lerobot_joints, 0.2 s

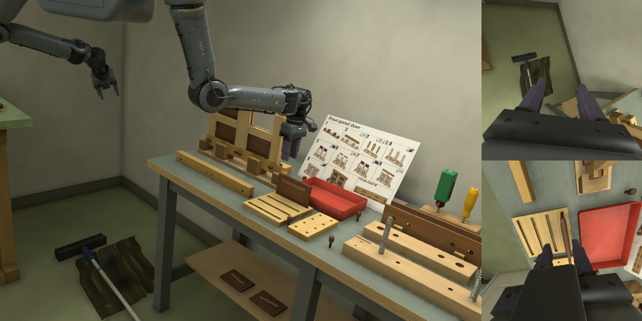R joints 11 6 32 79 -21 -92 -84, 445 -470 985, 0 0 -100, 95 -30 0, 38. L joints -12 48 -18 109 -9 -56 -79, 454 395 1038, 57 23 -79, 68 -67 30, 58. Torso joints 775. Base. Camera -887 -911 1452, 85 40 -34, 46 -88 12
{"right_j1.pos": 11.1, "right_j2.pos": 6.4, "right_j3.pos": 32.5, "right_j4.pos": 78.9, "right_j5.pos": -21.4, "right_j6.pos": -92.0, "right_j7.pos": -84.4, "right_grip.pos": 41, "left_j1.pos": -12.3, "left_j2.pos": 48.2, "left_j3.pos": -17.9, "left_j4.pos": 109.0, "left_j5.pos": -9.4, "left_j6.pos": -55.9, "left_j7.pos": -78.5, "left_grip.pos": 61, "t1.pos": 774.8, "forward.pos": 0.0, "left.pos": 0.0, "turn_left.pos": 0.0}

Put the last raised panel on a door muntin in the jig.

{"right_j1.pos": 12.1, "right_j2.pos": 9.8, "right_j3.pos": 33.6, "right_j4.pos": 71.8, "right_j5.pos": -21.8, "right_j6.pos": -87.0, "right_j7.pos": -85.8, "right_grip.pos": 41, "left_j1.pos": -12.3, "left_j2.pos": 48.2, "left_j3.pos": -17.8, "left_j4.pos": 109.0, "left_j5.pos": -9.4, "left_j6.pos": -55.9, "left_j7.pos": -78.5, "left_grip.pos": 61, "t1.pos": 774.8, "forward.pos": 0.0, "left.pos": 0.0, "turn_left.pos": 0.0}
